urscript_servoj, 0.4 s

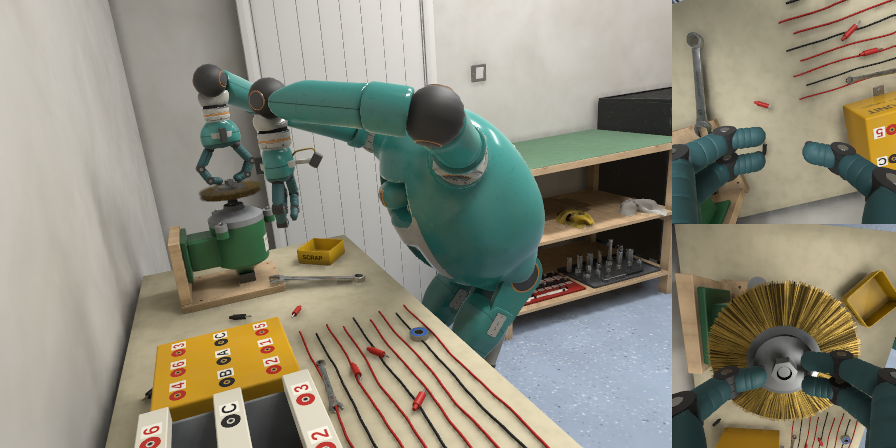R joints 138 32 -75 55 107 -106 -131, 566 5 1063, -1 -1 -100, -99 -13 1, 27, tips 0 -23 129, 12 22 130, -12 22 130. L joints 133 84 -84 102 -68 98 117, 488 277 1018, 0 0 -100, 34 94 0, 30, tips 0 24 130, 12 -23 131, -12 -23 130. Torso joints 377. Base. Camera 631 1170 1282, -25 -92 -29, -95 29 -12
servoj([2.4012, 0.5583, -1.3174, 0.9653, 1.8604, -1.8499, -2.2897]) # right
rq_move(200) # right
set_thumb([0.000, -0.023, 0.129]) # right
set_index([0.012, 0.022, 0.130]) # right
set_middle([-0.012, 0.022, 0.130]) # right
servoj([2.3184, 1.4743, -1.4729, 1.7859, -1.1836, 1.7056, 2.0507]) # left
rq_move(195) # left
set_thumb([0.000, 0.024, 0.130]) # left
set_index([0.012, -0.023, 0.131]) # left
set_middle([-0.012, -0.023, 0.130]) # left
set_torso([0.377])
set_base([0.000, 0.000, 0.0000])

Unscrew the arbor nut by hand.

servoj([2.4370, 0.5725, -1.4022, 0.9729, 1.9342, -1.8048, -1.3552]) # right
set_index([0.012, 0.021, 0.131]) # right
rq_move(194) # left
set_thumb([0.000, 0.025, 0.130]) # left
set_index([0.012, -0.024, 0.131]) # left
set_middle([-0.012, -0.023, 0.131]) # left
